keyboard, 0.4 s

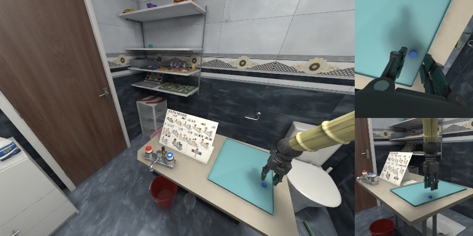R 512 622 396, 0 100 1, 85 0 -52, 43. Base. Camera 704, 0 51 86, 100 0 0

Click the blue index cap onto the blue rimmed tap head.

> a5 f19 s3
